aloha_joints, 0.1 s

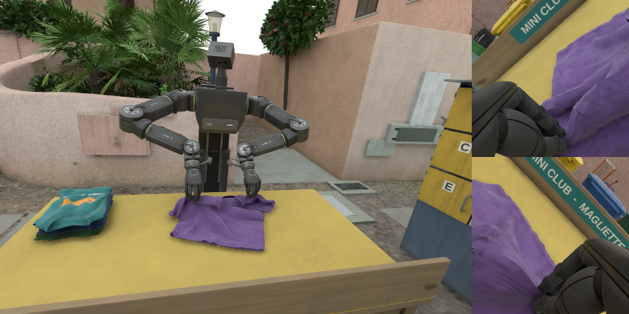R joints 74 46 -103 114 24 -62 87, 523 -118 869, 11 0 -99, 99 6 11, 1, tips 13 29 105, 18 43 106, 5 44 106, -11 39 102, -23 40 92. L joints 77 33 -112 117 23 -83 110, 476 113 844, 10 2 -99, -98 -17 -11, 0, tips 13 -32 105, 19 -43 106, 6 -42 106, -10 -38 102, -24 -40 92. Torso joints 733. Base. Camera 1341 -164 1329, -92 22 -32, 20 98 7
[1.343, 0.579, -1.954, 2.042, 0.401, -1.450, 1.928, 0.00, 0.013, -0.032, 0.105, 0.019, -0.043, 0.106, 0.006, -0.042, 0.106, -0.010, -0.038, 0.102, -0.024, -0.040, 0.092, 1.299, 0.802, -1.791, 1.982, 0.421, -1.089, 1.513, 0.02, 0.013, 0.029, 0.105, 0.018, 0.043, 0.106, 0.005, 0.044, 0.106, -0.011, 0.039, 0.102, -0.023, 0.040, 0.092, 0.733, 0.000, 0.000, 0.000]

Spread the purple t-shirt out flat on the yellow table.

[1.378, 0.567, -2.013, 2.078, 0.401, -1.462, 1.984, 0.00, 0.016, -0.064, 0.088, 0.015, -0.025, 0.097, 0.004, -0.034, 0.101, -0.010, -0.038, 0.102, -0.024, -0.040, 0.092, 1.276, 0.855, -1.810, 2.086, 0.354, -1.119, 1.549, 0.00, 0.018, 0.067, 0.084, 0.015, 0.021, 0.095, 0.004, 0.031, 0.099, -0.011, 0.038, 0.102, -0.023, 0.040, 0.092, 0.733, 0.000, 0.000, 0.000]
